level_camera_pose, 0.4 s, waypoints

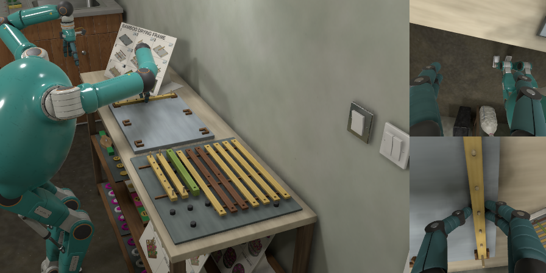R -280 921 2043, -2 100 6, -36 -6 93, 23, tips 0 -20 144, 12 20 147, -12 20 146. L -632 767 2163, 0 100 0, 51 0 -86, 126, tips 0 75 145, 12 -74 147, -12 -74 147. Base. Camera 958, 0 48 88, 100 0 0
R430730761498600506464494593023t500500500i500500500m500500500 L342692791500600500551500414126t500500500i500500500m500500500 B500500500

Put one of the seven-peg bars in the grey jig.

R430725760497600505464494593024t500497501i500499500m500499500
